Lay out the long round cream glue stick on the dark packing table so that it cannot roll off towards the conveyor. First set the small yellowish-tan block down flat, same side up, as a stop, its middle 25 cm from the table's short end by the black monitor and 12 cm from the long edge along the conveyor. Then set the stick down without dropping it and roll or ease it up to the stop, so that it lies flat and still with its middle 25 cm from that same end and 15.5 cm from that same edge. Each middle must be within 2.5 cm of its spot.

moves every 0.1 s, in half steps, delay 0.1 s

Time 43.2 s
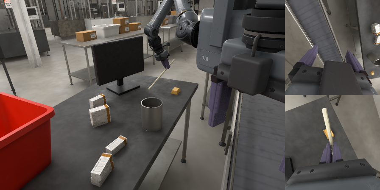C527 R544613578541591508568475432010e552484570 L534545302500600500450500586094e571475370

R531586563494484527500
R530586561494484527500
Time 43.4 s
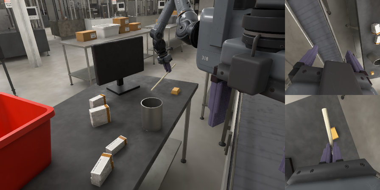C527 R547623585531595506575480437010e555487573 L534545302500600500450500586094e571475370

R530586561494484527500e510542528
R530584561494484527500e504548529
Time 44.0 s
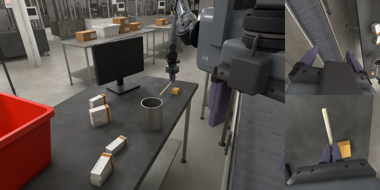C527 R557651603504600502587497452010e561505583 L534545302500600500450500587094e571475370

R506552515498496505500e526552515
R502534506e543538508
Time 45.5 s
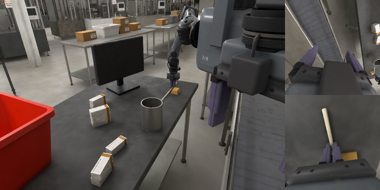C527 R558664605500600499589500454010e576523587 L534545302500600500450500587094e571475370

hold
R500500500
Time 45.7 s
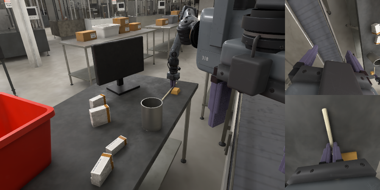C527 R558664605500600500589500454010e575523587 L534545302500600500450500586094e571475370

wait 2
R501500502502500499500
R504500500
R507500497
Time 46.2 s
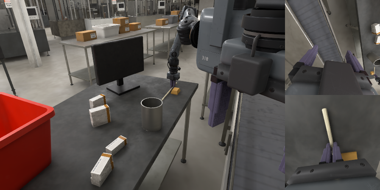C527 R558664605500600500589500454010e575523587 L534545302500600500450500586094e571475370

R513500495e518502497
R515500494502500499500e526506495
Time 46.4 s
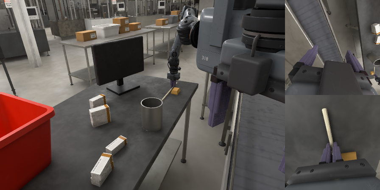C527 R559664605500600500589500454010e576522587 L534545302500600500450500586094e571475370

R512502493
R507500497
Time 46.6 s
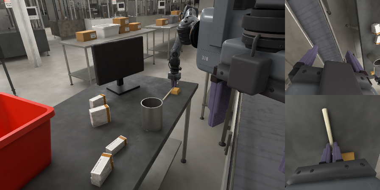C527 R560664604500600500589500454010e579523586 L534545302500600500450500587094e571475370

R504500498
hold
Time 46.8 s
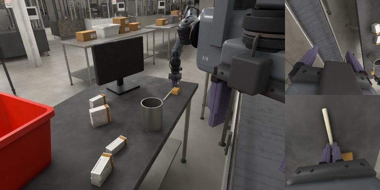C527 R561664604500600500589500454010e580523586 L534545302500600500450500586094e571475370

hold
hold
R500500500500500500520
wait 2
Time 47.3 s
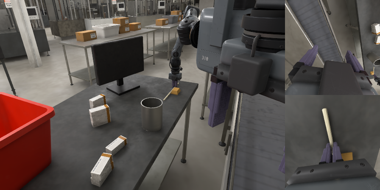C527 R561664604500600500589500454010e580523586 L534545302500600500450500586094e571475370

hold
hold
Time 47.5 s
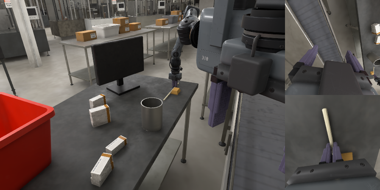C527 R561664604500600500589500454012e580523586 L534545302500600500450500586094e571475370

hold
hold
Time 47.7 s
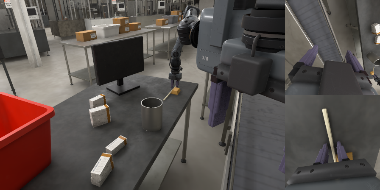C527 R561664604500600500589500454030e580523586 L534545302500600500450500586094e571475370

hold
R500498500500500500520
R500494500
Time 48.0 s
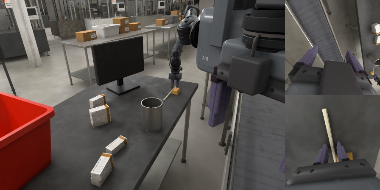C527 R561664604500600500589500454030e580523586 L534545302500600500450500586094e571475370

R500480500
R500464500
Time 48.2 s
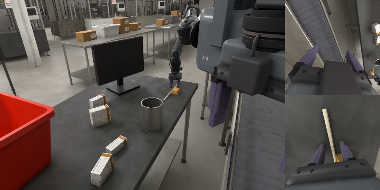C527 R561663604500600500589500454050e580522586 L534545302500600500450500586094e571475370

R501446502e480442489
R500428500e450416484
